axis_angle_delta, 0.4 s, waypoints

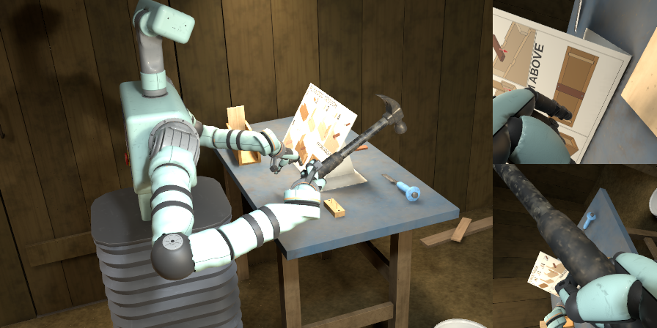R 321 -278 380, -3 95 32, 72 24 -65, 0, tips 33 56 80, 18 29 62, -2 29 60. L 459 308 80, 2 49 -87, -99 -10 -7, 60, tips 13 10 103, 13 -89 104, 6 -36 62. Base. Camera -81 -1467 973, 19 89 -42, 97 -25 -8

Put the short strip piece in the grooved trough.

right position: -0.1 0.0 0.1; rotation: -0.15 -0.99 0.00 2.0; thumb: -0.3 0.7 -0.4; index: 0.0 -0.2 -0.9; middle: -0.1 0.2 -0.9
left position: 2.0 -11.7 -2.9; rotation: -0.91 0.20 -0.36 16.5; gripper: 6.1; thumb: 0.0 0.0 0.0; index: 0.0 -0.1 0.0; middle: 0.0 -0.1 -0.1
base: 0.0 0.0 0.0
